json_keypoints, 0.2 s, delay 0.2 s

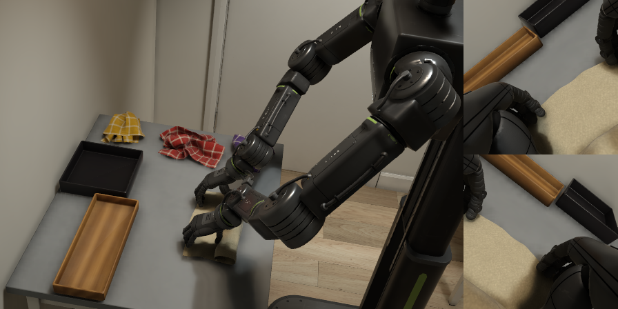R 435 -31 16, -5 12 -99, 100 0 -5, 53, tips 12 7 105, 18 72 105, 3 73 106, -11 73 102, -23 74 92. L 436 95 15, -4 -12 -99, -100 -1 4, 52, tips 13 -7 105, 18 -72 105, 3 -72 105, -11 -73 102, -23 -75 92. Base. Camera 336 1093 1111, 5 -78 -63, -98 -15 11
{"right": {"points": [440.7, -45.7, 134.7, 398.6, -31.3, 17.4, 471.7, -31.4, 14.0], "thumb": [12.1, 7.1, 104.8], "index": [18.0, 72.2, 105.1], "middle": [3.3, 73.5, 105.6], "ring": [-10.6, 72.8, 102.3], "little": [-23.4, 74.3, 92.0]}, "left": {"points": [440.4, 108.8, 134.0, 399.4, 94.3, 16.4, 471.7, 94.9, 13.4], "thumb": [12.6, -7.3, 104.5], "index": [18.0, -72.4, 105.2], "middle": [3.1, -72.2, 105.2], "ring": [-10.7, -72.8, 102.3], "little": [-23.4, -75.0, 91.7]}, "base": [0.0, 0.0, 0.000]}

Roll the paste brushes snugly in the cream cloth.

{"right": {"points": [436.2, -46.4, 133.1, 388.2, -31.8, 15.8, 474.8, -31.8, 12.3], "thumb": [13.4, -1.9, 103.8], "index": [18.1, 76.6, 105.2], "middle": [3.2, 80.0, 105.3], "ring": [-10.6, 77.2, 102.4], "little": [-23.4, 77.3, 91.0]}, "left": {"points": [436.2, 108.3, 132.5, 386.6, 93.8, 15.3, 475.9, 94.5, 11.5], "thumb": [13.5, 4.1, 103.8], "index": [18.0, -76.5, 105.2], "middle": [3.3, -81.2, 105.4], "ring": [-10.8, -76.9, 102.3], "little": [-23.5, -78.3, 90.6]}, "base": [0.0, 0.1, 0.000]}
